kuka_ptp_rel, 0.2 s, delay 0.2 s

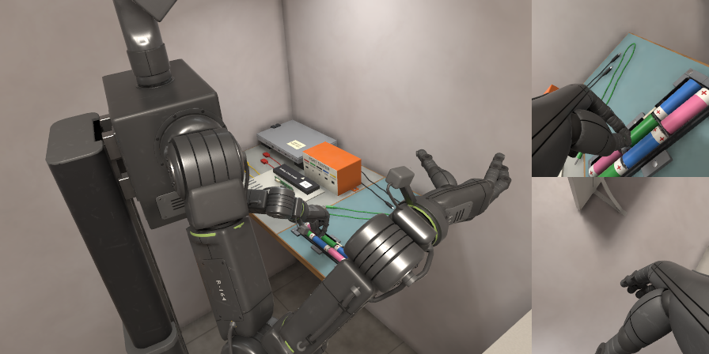R joints -5 20 55 137 82 -65 73, 395 -367 502, 61 78 13, 79 -60 -9, 81, tips 13 -10 103, 18 89 104, 3 90 105, -11 90 102, -24 88 86. L joints -5 12 -44 107 -33 -73 59, 391 64 54, 11 7 -99, -98 -17 -12, 0, tips 11 -38 104, 14 -45 105, 6 -37 54, -8 -36 48, -18 -35 44. Torso joints 866. Base. Camera -10 -726 805, 27 81 -52, 92 -38 -12

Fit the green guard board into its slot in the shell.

L: GRIP(51.1)
L: SET_thumb({thumb_x -0.5, thumb_y 33.0, thumb_z 1.2})
L: SET_index({index_x 3.0, index_y -29.9, index_z -1.5})
L: SET_middle({middle_x -1.9, middle_y -35.6, middle_z 43.2})
L: SET_ring({ring_x -0.9, ring_y 1.2, ring_z 3.2})
L: SET_little({little_x 0.8, little_y 2.0, little_z 4.1})
